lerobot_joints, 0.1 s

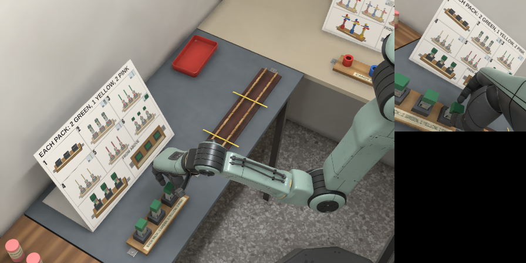R joints -25 8 113 -23 -90 34, 575 158 91, 2 0 -100, 96 -27 2, 14, tips 19 33 148, 21 79 150, 8 53 86, -13 48 79. Torso joints 676. Base. Camera 132 928 1449, 26 -57 -78, -90 -43 1
{"j1.pos": -25.1, "j2.pos": 7.9, "j3.pos": 113.4, "j4.pos": -23.4, "j5.pos": -90.3, "j6.pos": 34.2, "grip.pos": 12, "thumb_x.pos": 19.0, "thumb_y.pos": 33.2, "thumb_z.pos": 148.4, "index_x.pos": 20.6, "index_y.pos": 79.1, "index_z.pos": 149.5, "middle_x.pos": 7.7, "middle_y.pos": 53.0, "middle_z.pos": 85.9, "ring_x.pos": -13.4, "ring_y.pos": 48.1, "ring_z.pos": 78.9, "t1.pos": 675.8, "forward.pos": 0.0, "left.pos": 0.0, "turn_left.pos": 0.0}

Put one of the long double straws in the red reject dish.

{"j1.pos": -25.1, "j2.pos": 8.5, "j3.pos": 114.6, "j4.pos": -23.5, "j5.pos": -91.8, "j6.pos": 33.1, "grip.pos": 11, "thumb_x.pos": 18.8, "thumb_y.pos": 33.1, "thumb_z.pos": 148.4, "index_x.pos": 20.6, "index_y.pos": 78.6, "index_z.pos": 149.5, "middle_x.pos": 7.6, "middle_y.pos": 53.1, "middle_z.pos": 87.6, "ring_x.pos": -13.4, "ring_y.pos": 48.1, "ring_z.pos": 79.9, "t1.pos": 675.8, "forward.pos": 0.1, "left.pos": 0.0, "turn_left.pos": 0.0}
